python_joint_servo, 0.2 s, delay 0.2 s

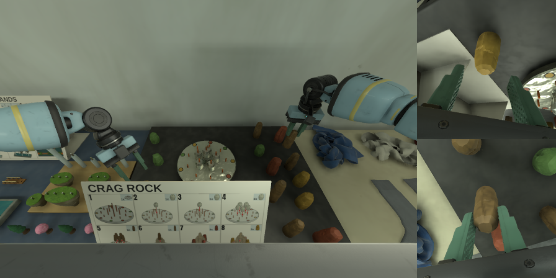R joints 106 41 -103 64 -84 79 -148, 590 -364 127, 1 0 -100, 16 99 0, 29. L joints 111 54 -117 98 123 -71 83, 407 254 109, -32 -38 -87, 78 -63 -1, 56. Torso joints 492. Base. Head 0 46. Camera 128 -1 567, 70 0 -72, 0 -100 0
right.servo_j([1.846, 0.720, -1.805, 1.122, -1.462, 1.381, -2.588])
right.gripper.move(0.029)
left.servo_j([1.941, 0.944, -2.036, 1.710, 2.153, -1.236, 1.441])
left.gripper.move(0.056)
torso.move(0.492)
base.move(0.000, 0.000, 0.000)
head.move(-0.001, 0.801)

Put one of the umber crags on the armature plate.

right.servo_j([1.918, 0.607, -1.804, 1.247, -1.437, 1.423, -2.357])
right.gripper.move(0.000)
left.servo_j([1.943, 0.945, -2.036, 1.712, 2.153, -1.236, 1.442])
